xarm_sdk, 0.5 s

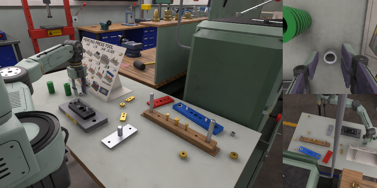R 609 533 27, 0 0 -100, 100 -1 0, 38. Base. Camera 198 -308 485, 65 60 -47, 68 -73 2
arm.set_servo_cartesian([608.7, 532.7, 26.9, -180.0, 0.2, 89.5])
arm.set_gripper_position(267)
base.move(0.0, 0.0, 0.0)

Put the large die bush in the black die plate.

arm.set_servo_cartesian([608.9, 532.6, 27.0, -180.0, 0.2, 89.5])
arm.set_gripper_position(0)
